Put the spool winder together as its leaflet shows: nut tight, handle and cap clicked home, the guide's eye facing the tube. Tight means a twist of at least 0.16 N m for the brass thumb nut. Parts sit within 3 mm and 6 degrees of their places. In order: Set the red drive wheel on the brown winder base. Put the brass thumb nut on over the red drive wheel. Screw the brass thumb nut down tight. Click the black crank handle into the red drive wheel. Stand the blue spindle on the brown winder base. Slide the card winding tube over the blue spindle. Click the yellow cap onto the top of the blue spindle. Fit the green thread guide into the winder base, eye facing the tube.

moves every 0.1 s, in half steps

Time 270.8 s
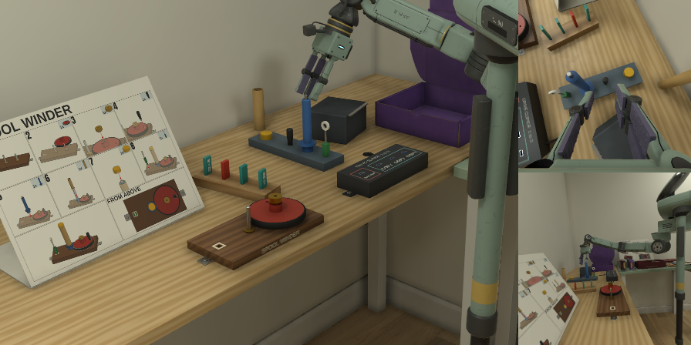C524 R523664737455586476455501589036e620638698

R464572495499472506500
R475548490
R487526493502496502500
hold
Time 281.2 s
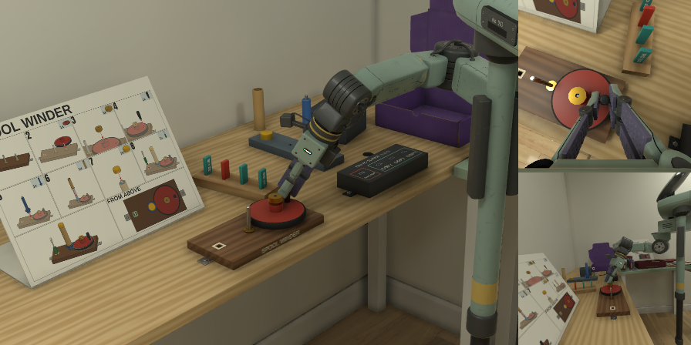C524 R507682644453585523545500589014e599638695

R511500493500534500500
R509500493500528500500
R507500495500518500500
R504500498500510500500
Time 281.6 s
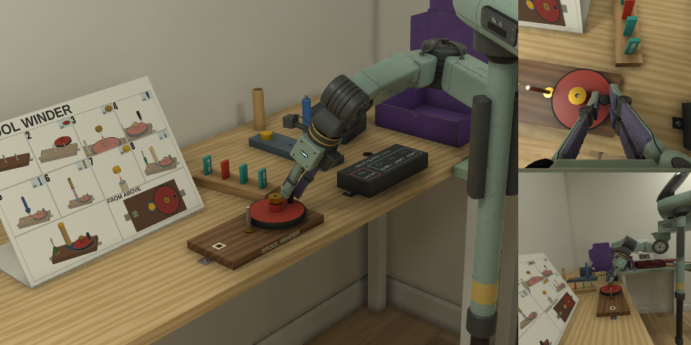C524 R508682643458585531560500580014e592636694

hold
hold
R500500500
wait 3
R500500500500500500511
hold
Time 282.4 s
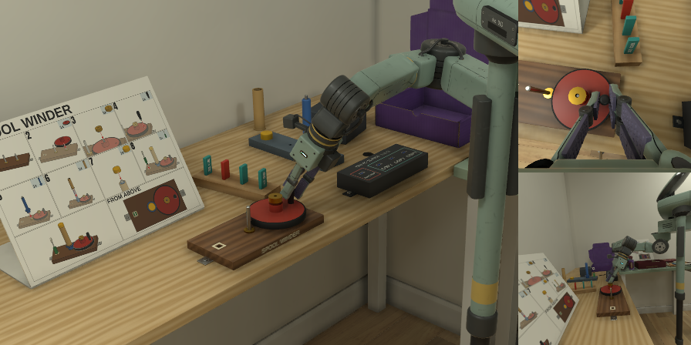C524 R509682643458585531560500580015e591636693

hold
hold
hold
R504492496
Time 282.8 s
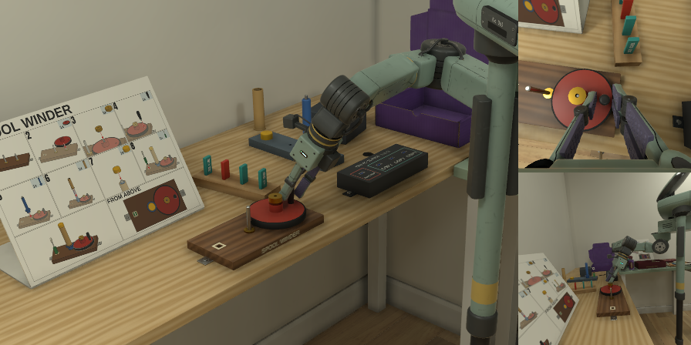C524 R509682643458585531560500580025e591636693

R509480495
R514464497
R520450504500500500520
R522448528500502500500
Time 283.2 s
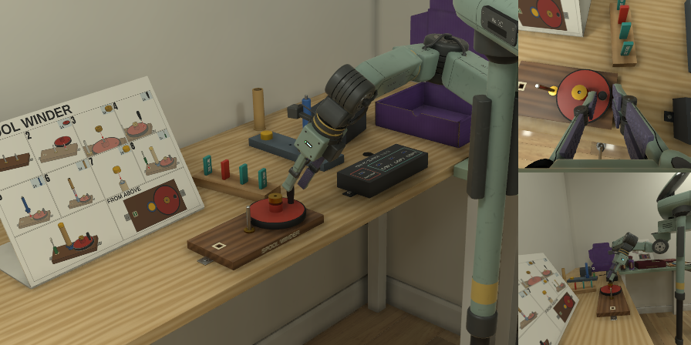C524 R511675642458585531560501580027e593633694

R521454560502504502500
R520464586504508502500
R523472601504510504500
R522478605504512504500
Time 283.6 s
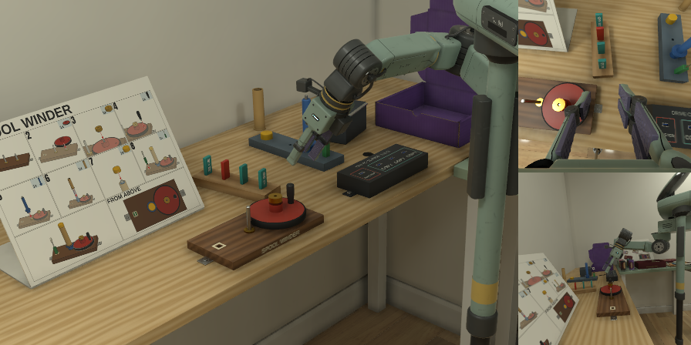C524 R516667658458584535564500577045e607631697

R522482606505512507500
R522484605507510507500
R524486605507508507500e578520501
R526486607506508505500
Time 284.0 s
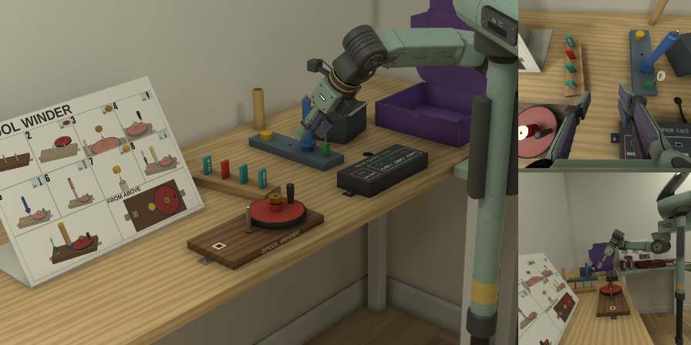C524 R521663680457580541569500572045e625634697

R524488605506506505500
R524490607506506505500
R525494603506506505500
R518498588506504505500
